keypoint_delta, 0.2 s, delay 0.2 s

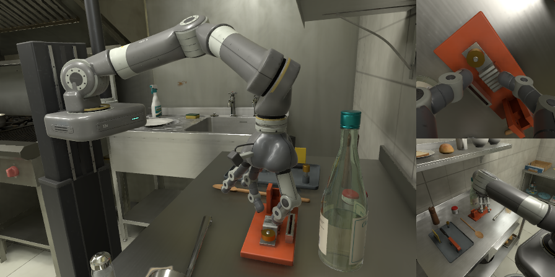R 112 305 545, -2 100 4, -51 -5 86, 32, tips 0 -29 175, 30 118 163, 0 26 178, -30 118 163. Camera 389, -1 25 97, 100 5 0

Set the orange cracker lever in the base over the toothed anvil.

R519462602518499516480501477t500500500i500507494m500500500r500507494
